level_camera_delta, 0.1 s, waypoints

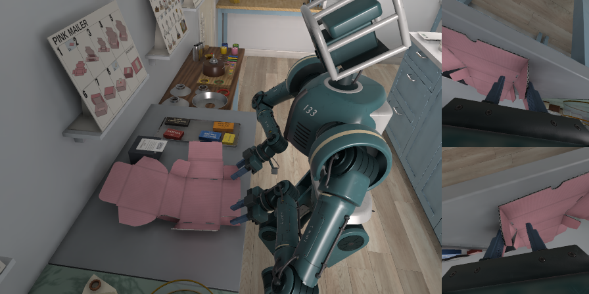R 57 816 869, -74 67 -5, -6 -14 -99, 44. L 49 817 663, -73 67 13, -4 16 -99, 44. Base. Camera 869, 0 62 78, 100 0 0

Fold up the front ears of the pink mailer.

R495517518516500508500 L500514489485500513500 B500500500
